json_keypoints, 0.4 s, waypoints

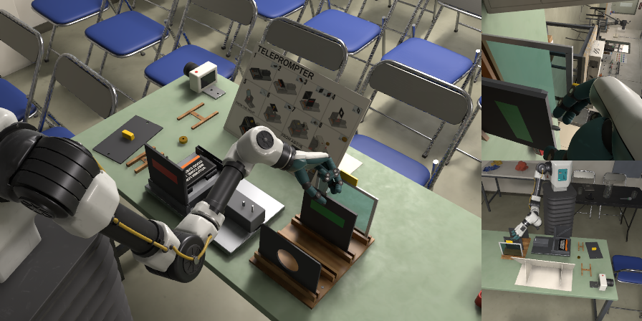R 471 -515 180, -28 -73 -62, 94 -34 -3, 36, tips 15 21 124, 24 72 126, 6 72 126, -10 40 66, -22 39 59. Base. Camera -355 -638 1067, 66 28 -69, 40 -92 0
{"arm": {"points": [504.8, -427.0, 253.8, 444.6, -505.6, 180.4, 497.1, -524.4, 178.7], "thumb": [15.1, 21.4, 124.2], "index": [23.6, 72.3, 125.5], "middle": [6.3, 72.3, 125.8], "ring": [-10.1, 39.9, 65.8], "little": [-21.7, 38.7, 59.3]}, "base": [0.0, 0.0, 0.000]}

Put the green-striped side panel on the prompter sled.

{"arm": {"points": [499.8, -439.9, 225.4, 439.5, -518.8, 152.5, 491.8, -537.5, 150.6], "thumb": [15.4, 21.6, 125.0], "index": [23.3, 72.2, 125.5], "middle": [6.3, 72.3, 125.7], "ring": [-10.2, 39.8, 65.8], "little": [-21.3, 39.4, 59.3]}, "base": [-0.1, -0.5, 0.000]}
